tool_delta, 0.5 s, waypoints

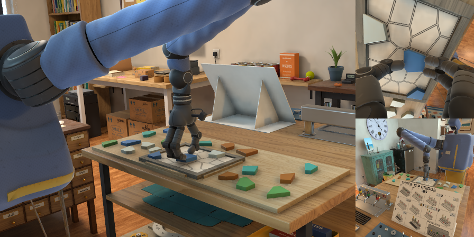R -5 461 1419, -1 100 -2, -59 -2 -81, 43, tips 0 -35 160, 15 31 160, -15 31 160. Camera 1341, -1 23 97, 100 6 0

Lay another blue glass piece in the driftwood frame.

R501500504500500501503t500498502i500501500m500501500
